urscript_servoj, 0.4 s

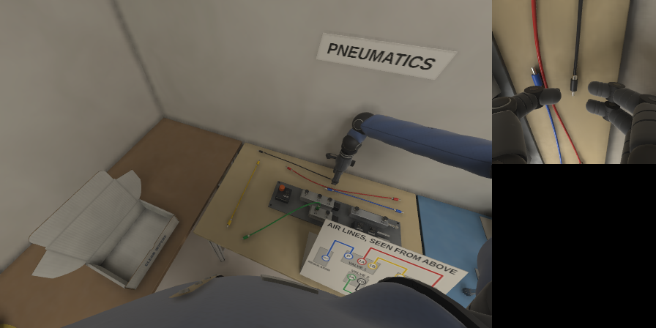R joints 63 54 -87 86 -74 -18 149, 714 -486 43, -5 -9 -99, 87 -49 0, 37, tips 0 -30 158, 15 29 160, -15 29 160. Torso joints 916. Base. Camera 131 -8 923, 60 2 -80, 2 -100 -1
servoj([1.0928, 0.9401, -1.5161, 1.4960, -1.2968, -0.3111, 2.6065])
rq_move(193)
set_thumb([0.000, -0.030, 0.158])
set_index([0.015, 0.029, 0.160])
set_middle([-0.015, 0.029, 0.160])
set_torso([0.916])
set_base([0.000, 0.000, 0.0000])

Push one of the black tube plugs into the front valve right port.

servoj([1.0607, 0.9096, -1.5194, 1.4432, -1.2595, -0.3191, 2.5912])
rq_move(209)
set_thumb([0.000, -0.026, 0.158])
set_index([0.015, 0.025, 0.160])
set_middle([-0.015, 0.023, 0.160])
set_base([0.000, 0.000, -0.0007])
